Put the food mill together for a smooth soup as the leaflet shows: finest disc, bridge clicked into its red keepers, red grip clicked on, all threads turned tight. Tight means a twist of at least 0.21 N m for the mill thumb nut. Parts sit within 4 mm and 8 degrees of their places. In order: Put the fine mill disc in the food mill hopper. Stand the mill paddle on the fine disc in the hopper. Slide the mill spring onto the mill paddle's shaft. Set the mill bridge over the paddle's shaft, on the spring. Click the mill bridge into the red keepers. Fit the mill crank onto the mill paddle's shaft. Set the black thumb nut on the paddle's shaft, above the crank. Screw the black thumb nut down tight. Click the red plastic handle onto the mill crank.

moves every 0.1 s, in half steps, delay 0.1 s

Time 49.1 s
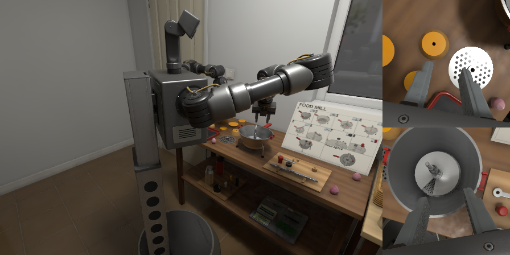C524 R601602488510591541598499478045e602524401 L569614564535592486464500407035e500542614

R558528398484436503500
R558540400484434499500e497506446
R560546402484434497500
R562548404484436495500
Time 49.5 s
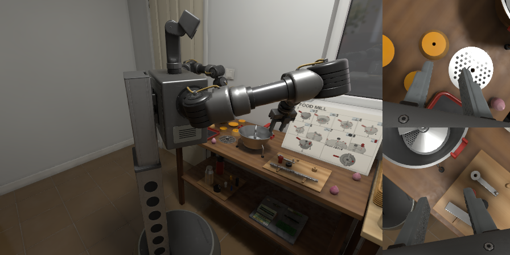C524 R612609468493595531597500523045e601526388 L569614564535593486464500407035e500542614

R560550406486438495500
R558558408488442493500
R555566414490446493500
R546578429492454493500
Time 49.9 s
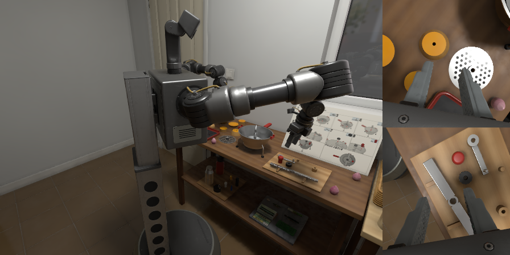C524 R623618452487597520583500556045e601527387 L569614564535593486464500407035e500542614

R533584448492460493500
R518578469494472494500
R507560488496482496500
R502532498498492498500
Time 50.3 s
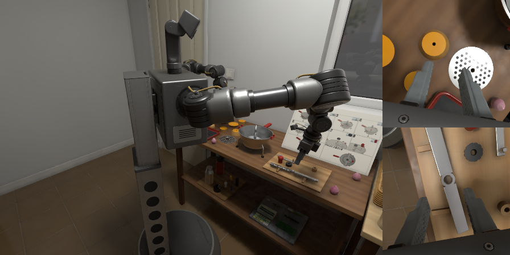C524 R629634442486598512567500574045e603534390 L569614564535593486464500407035e500542614

hold
hold
hold
hold
R500526504500498500500
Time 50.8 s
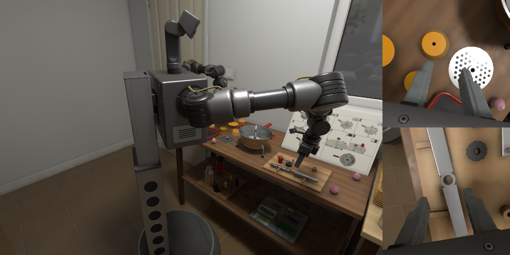C524 R629637442486598511565500576045e604536392 L569614564535593486464500407035e500542614

R500550506500496498500
R499562508
R496556506
R494544506
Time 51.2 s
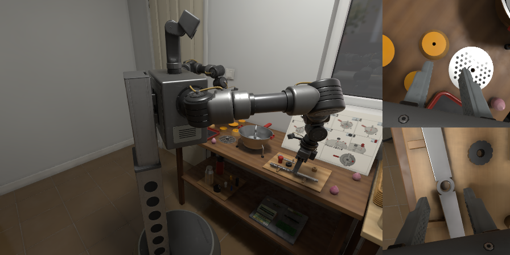C524 R629646443487599511564500577045e605542394 L569614564535593486464500407035e500542614

R494530502
R496516502
hold
hold
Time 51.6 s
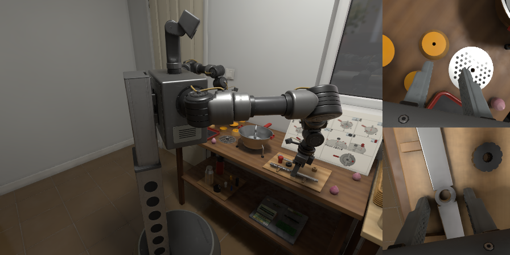C524 R628652444487599511564500577045e605547396 L569614564535593486464500407035e500542614

R500498500500500500468
hold
hold
hold
hold
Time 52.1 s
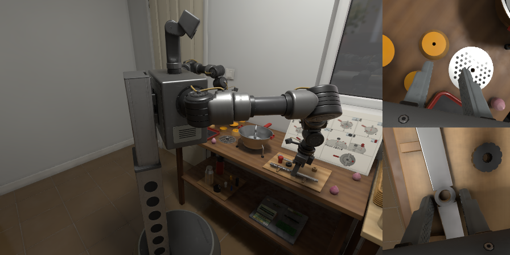C524 R628651444487599511564500577028e605547396 L569614564535593486464500407035e500542614

hold
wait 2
R500472500
R498442504
R493412518
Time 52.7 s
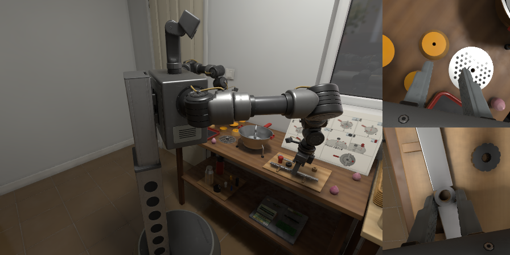C524 R628648444487599511564500577025e605546395 L569614564535593486464500407035e500542614

R484402531500502502500
R475400552500504502500e491434519
R468406568500504500500e490438535
R461420583500504500500e489446549
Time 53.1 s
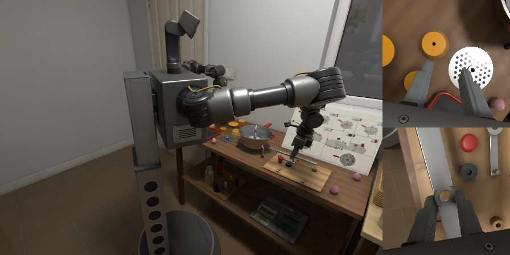C524 R624629452487598511565500576025e604533395 L569614564535593486464500407035e500542614

R458432593500504500500
R456444597500504500500
R454454601500504500500
R453460603500506500500
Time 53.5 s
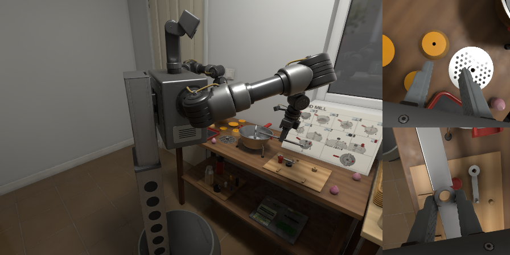C524 R615615473488599511568500574025e601523411 L569614564535593486464500407035e500542614

R453464605
R451466605500504500500
R451468605500504500500
R453474603502504500500
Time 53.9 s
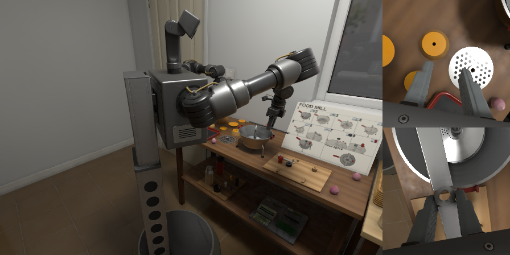C524 R605608494488599511570500571025e597521428 L569614564535593486464500407035e500542614

R456484595
R468504570500502500500
R479518545
R491516519
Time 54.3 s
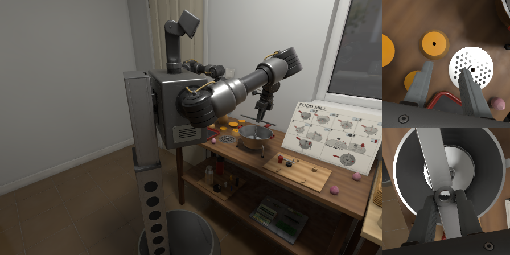C524 R599607509488599511571500570025e592521440 L569614564535593486464500407035e500542614

R498506504
R502500498502500500500
hold
hold
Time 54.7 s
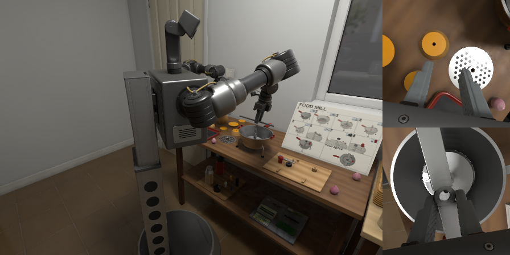C524 R598609510488599512571500570025e592523443 L569614564535593486464500407035e500542614

R500524502
R500550502
R498558500
R500542500
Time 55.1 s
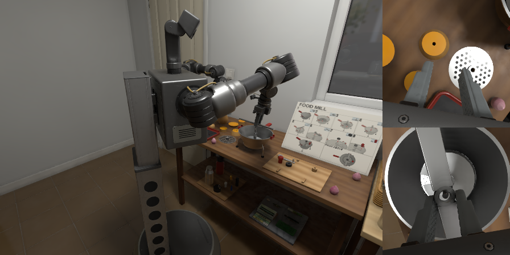C524 R598616510488599512571500570025e592526443 L569614564535593486464500407035e500542614

R500522500
R500506500
hold
hold
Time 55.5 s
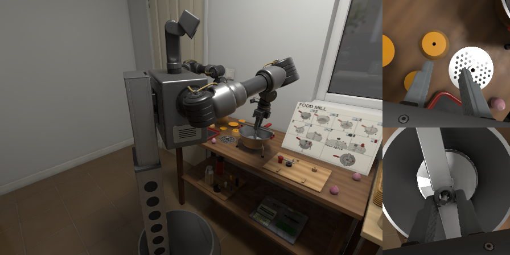C524 R598620510488599512571500570025e593530444 L569614564535593486464500407035e500542614

hold
R500502500
R500506498
R498510498
R500510500
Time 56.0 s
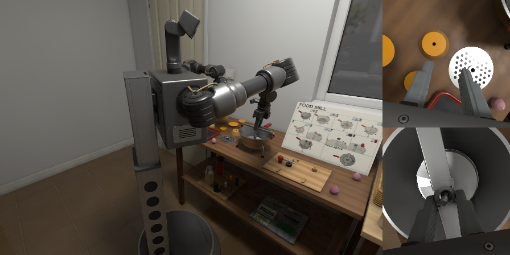C524 R598620510488599512571500570025e593530444 L569614564535593486464500407035e500542614

R500510500
R500510500
R498512498
R500512498
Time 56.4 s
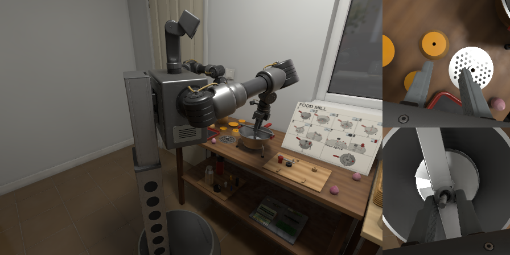C524 R598623510488599512571500570025e593532444 L569614564535593486464500407035e500542614

R500510500
R500510500
R498510500
R500512500
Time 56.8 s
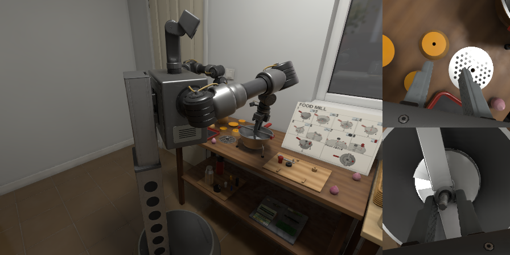C524 R598625510488599512571500570025e593534445 L569614564535593486464500407035e500542614

R500512500
R500516500
R500520500
R500520500
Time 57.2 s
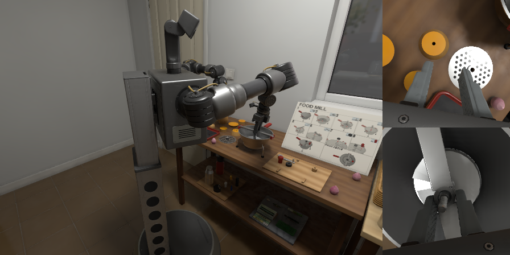C524 R598627510488599513571499570025e594534444 L569614564535592486464500407035e500542614

R500520500
R500524500
R500526500
R504502502500500500500
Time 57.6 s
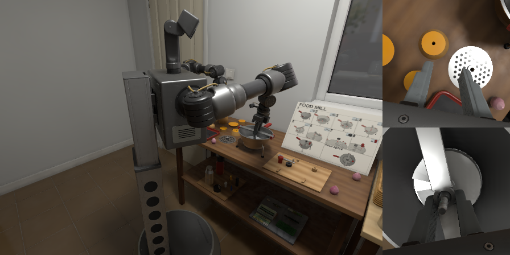C524 R598627510488598513571499570024e594535445 L569614564535592486464500407035e500542614

R502502502
hold
hold
hold
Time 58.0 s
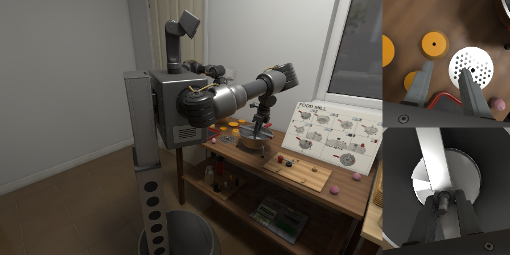C524 R598627510488598513571500570024e594535444 L569614564535593486464500407035e500542614

hold
R500500500
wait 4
R500500500500500500510
hold
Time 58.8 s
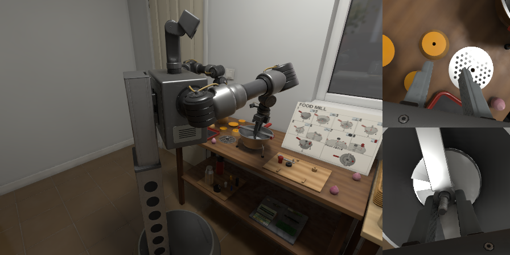C524 R598627510488598513571500570024e594535444 L569614564535593486464500407035e500542614

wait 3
R500500500
hold
hold
R500488500
R498474498
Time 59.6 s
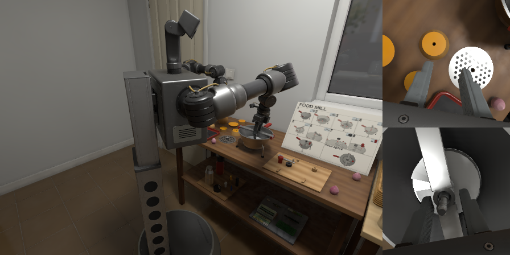C524 R598627510488598513571500570034e594535445 L569614564535593486464500407035e500542614

R498468498
R498474496
R500484498
hold
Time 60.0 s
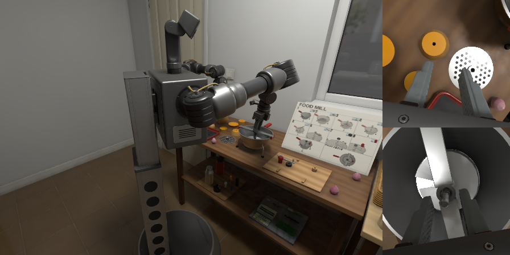C524 R598621510488598513571499570034e594531443 L569614564535593486464500407035e500542614

R500500500
R500502500498500500481
hold
hold
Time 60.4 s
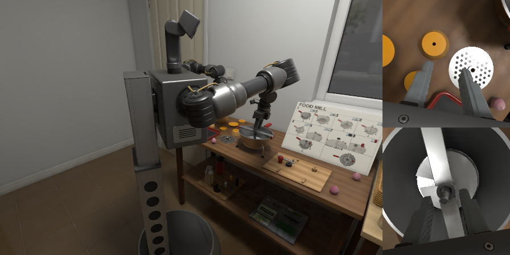C524 R598621510488599512571500570034e593531444 L569614564535593486464500407035e500542614

hold
hold
hold
hold
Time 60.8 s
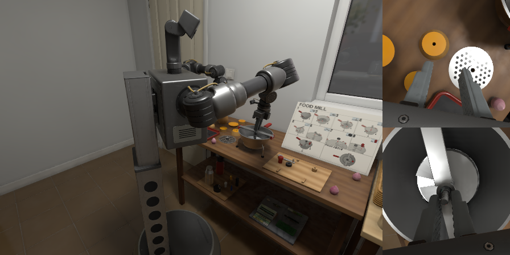C524 R598621510488599512571500570015e593531444 L569614564535593486464500407035e500542614

hold
R500502498
R500506498
R500510500
R500512500
R500512500
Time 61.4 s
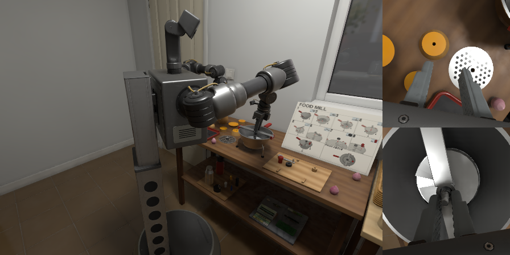C524 R598623510488599512571500570015e593532444 L569614564535593486464500407035e500542614

R500512500
R500516500
R500520498
R500526500
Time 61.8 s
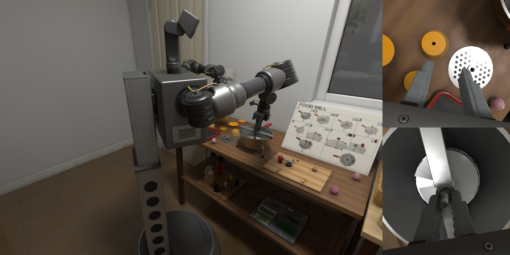C524 R598623510489599512571500570015e593532444 L569614564535592486464500407035e500542614

R498530500
R498536500
R498540500
R498544500
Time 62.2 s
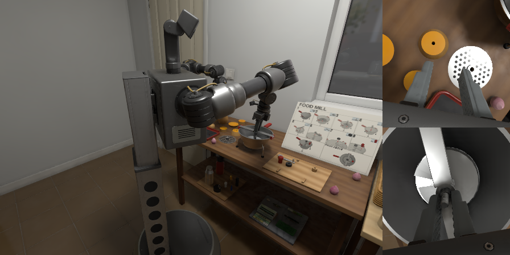C524 R598623510489599512571499570015e593532444 L569614563536592486464500407035e500542614

R504504502500500500500
L506504504
R504504504500500502500
hold
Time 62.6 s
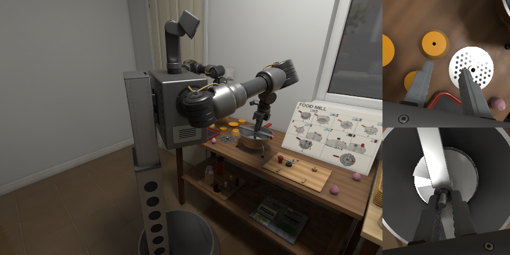C524 R599623510489599512571499570015e593532444 L569614564535593486464500407035e500543614

hold
hold
R502480500
R504452496500502500500
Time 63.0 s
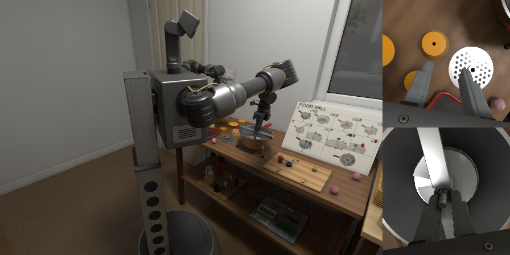C524 R599623510489599512571500570015e593532445 L569614564535592486464500407035e500542614

R509426489502508500500
R517428477502514502500
R535456452504528504500
R555494426506540506529
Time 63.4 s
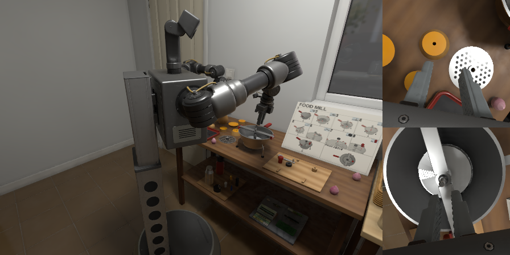C524 R602609506490598514578499562015e595524437 L569614564535592486464500407035e500542614

R565532414508552505500
R564552412508556505500
R561562416510558503500
R559564422510556503500
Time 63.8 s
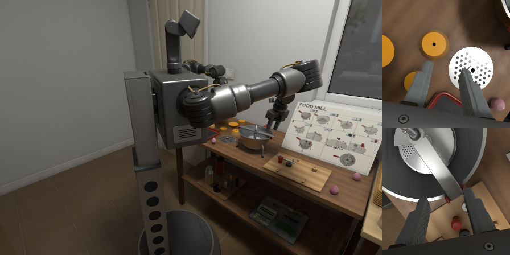C524 R614616490492597523594499534044e601529420 L569614564535593486464500407035e500542614

R554568430508550501500
R548570441506542502500
R532564462504530500500
R519552481504518500500
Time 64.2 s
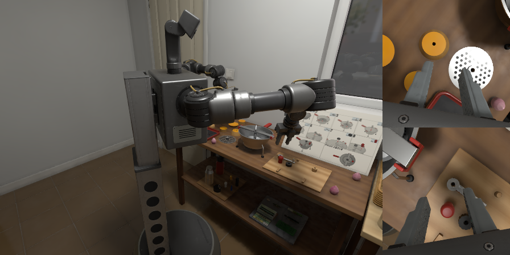C524 R624630477500596529600500501044e605542403 L569614564535593486464500407035e500542614

R506530496502508498500
R502512498
hold
hold
